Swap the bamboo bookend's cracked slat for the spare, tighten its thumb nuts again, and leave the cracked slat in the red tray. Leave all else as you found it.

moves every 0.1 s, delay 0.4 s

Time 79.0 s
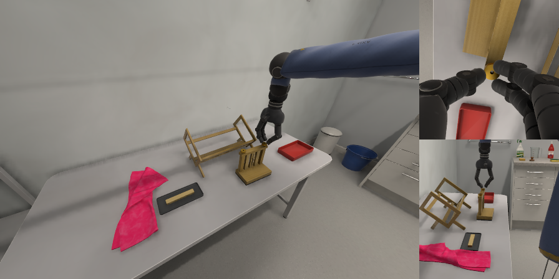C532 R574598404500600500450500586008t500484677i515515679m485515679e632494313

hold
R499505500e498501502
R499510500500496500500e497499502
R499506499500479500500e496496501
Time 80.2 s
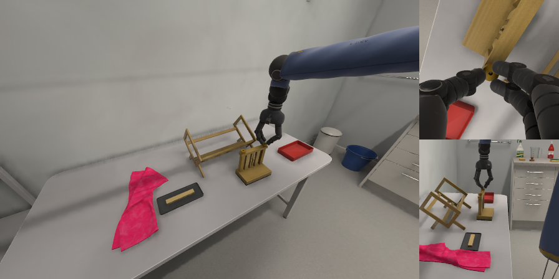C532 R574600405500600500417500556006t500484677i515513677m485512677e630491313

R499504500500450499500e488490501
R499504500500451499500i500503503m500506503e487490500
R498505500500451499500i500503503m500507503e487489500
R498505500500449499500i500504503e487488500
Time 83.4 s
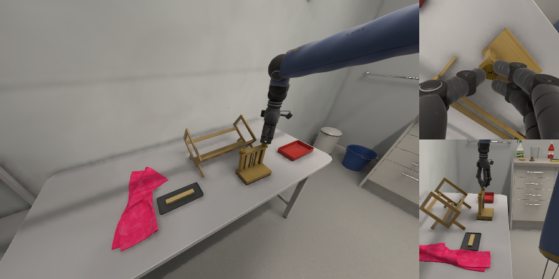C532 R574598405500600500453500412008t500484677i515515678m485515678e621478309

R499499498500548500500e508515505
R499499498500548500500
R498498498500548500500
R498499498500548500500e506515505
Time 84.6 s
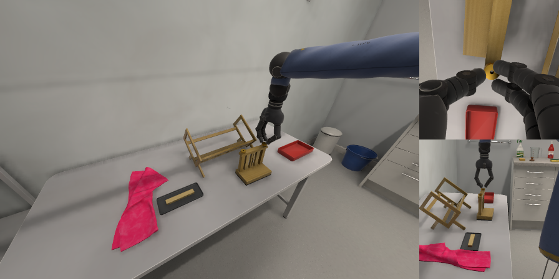C532 R574598404500600500459500591008t500484677i515515678m485515678e633496313

R499498499
R499503499
R498508499e498500502
R499508500500486499500e495494501
R500506499500466499500e495493500
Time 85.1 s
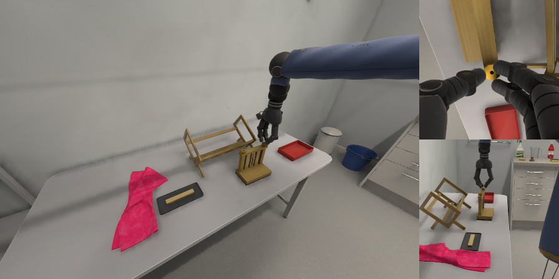C532 R574598404500600500479500598008t500484677i515515678m485515678e634498314

R500505499500455500500m500502501e495494499
R500505499499452500500e494494500
R500505499499452499500m500503502e493493501
R500505499500452499500i500502502m500504502e492491501
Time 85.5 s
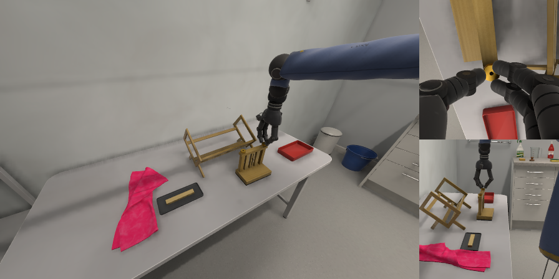C532 R574600404500600500471500596007t500484677i515514677m485513677e633496314

R500505499500452499500i500503502e492491500
R500505499499452499500m500505502e490491501
R499505500499451499500m500506503e489491501
R499505500500450499500i500504503e489490500
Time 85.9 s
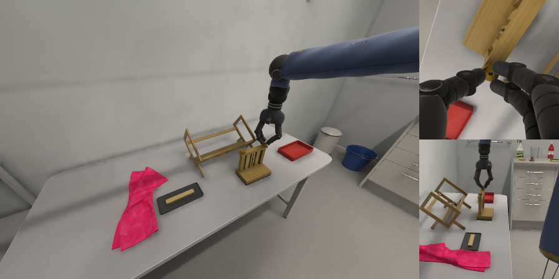C532 R574600405500600500416500555006t500484677i515513677m485512677e630491313

R499505500500450499500m500507503e489490500
R498505500500450499500i500505503m500508503e488489500
R498505500500450500500e487488500
R498505499500449500500m500508503e487488499
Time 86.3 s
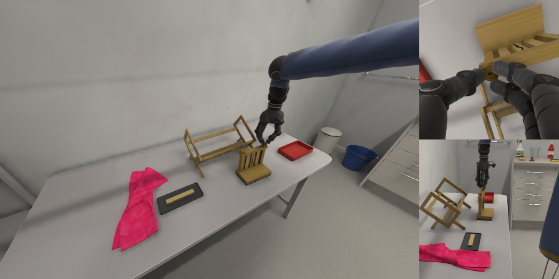C532 R574600405500600500401500484006t500484677i515513677m485512677e626485312

R497505499501449499500i500505503m500508503e487489499
R497505499501448499500i500505503e486489499
R498505499501447500500m500501500e486488499
R498505499500447500500i500505503m500496498e485488498
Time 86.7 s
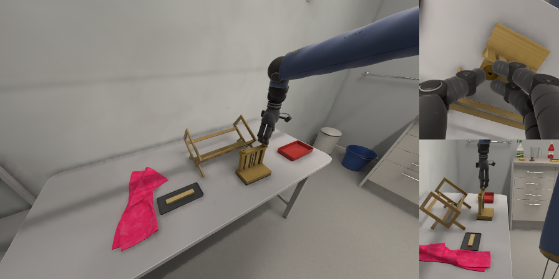C532 R574600406500600499439499421006t500484677i515513677m485513677e621478311

R498505499500448500500i500505503m500495498e485488498
R498505499501448500500e485488498
R498505498501448501500e485489497
R498505497500448501500
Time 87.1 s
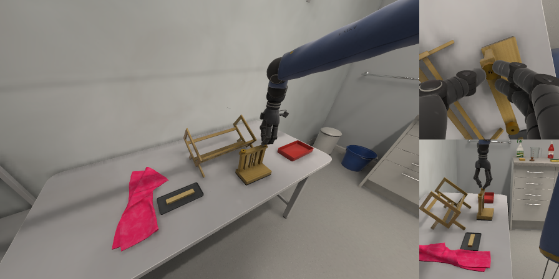C532 R574600406501600499513499401010t500484677i515514678m485520680e613471309

R499505498500449501500e489494500
R498505498500450501500i500504503e497499501
R498502498500462501500e505503501
R499497498500483501500e509505501
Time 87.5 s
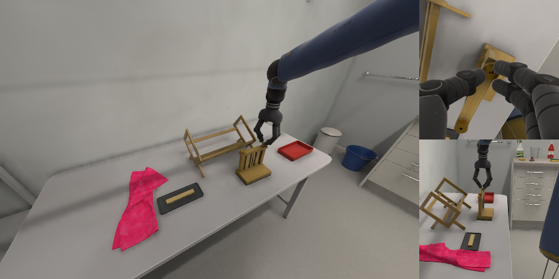C532 R573600406501600500579499439009t500484677i515515678m485515678e604464308

R499495499500507501500e519512503
R499496500500532501500i500501500e524519506
R499497500500547500500i500497498
R499498500500551500500i500496498
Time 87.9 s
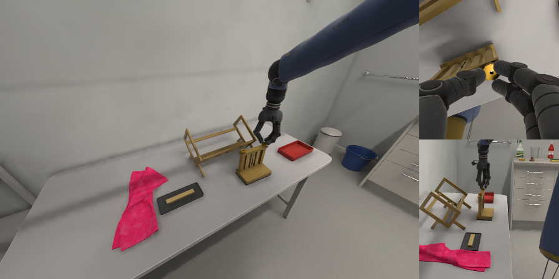C532 R573599405501600500600499504009t500484677i515516679m485515678e601461306

R499498500500552500500
R500500500500552500500
R500500500499551500500e513518508
R500499500499550500500
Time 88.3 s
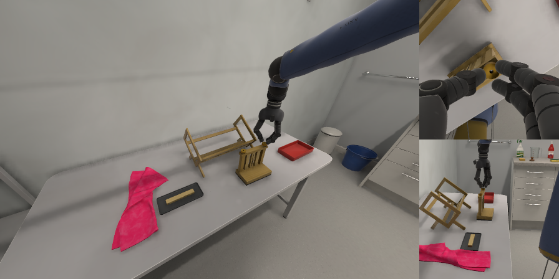C532 R573598405500600500594500466010t500484677i515517680m485515678e609466306

R499498500500549499500
R500499499500550499500
R501499499500550500500e511517506
R501500499500549500500
